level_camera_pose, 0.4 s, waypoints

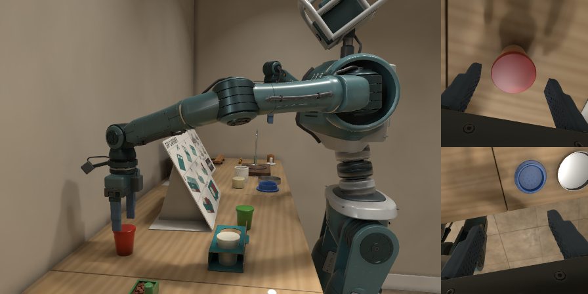R 208 75 1431, 0 100 0, 9 0 100, 76. L -234 297 824, 0 100 1, 12 -1 99, 76. Base. Camera 384, 0 13 99, 100 -2 0
R552519608500600500509500600076 L442574456500600501512499599076 B500500500

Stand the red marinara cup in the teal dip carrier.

L442580456499600501512499599076
